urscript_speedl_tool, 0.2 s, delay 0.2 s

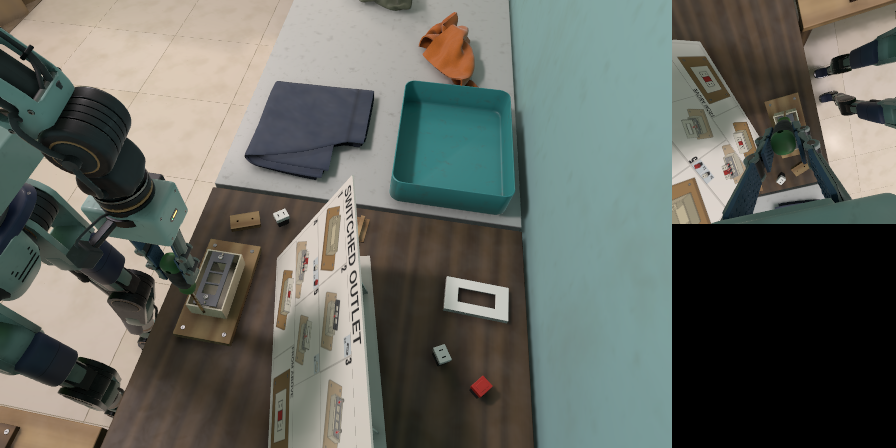R -247 589 313, 0 100 -1, -98 0 19, 31. Base. Camera 1601, -1 83 55, 100 1 0

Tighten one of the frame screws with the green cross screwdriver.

speedl(in_tool([-0.015, 0.004, -0.076, 0.02, 0.01, -0.48]), a=5)
rq_move(217)
set_base([0.000, 0.000, 0.00])
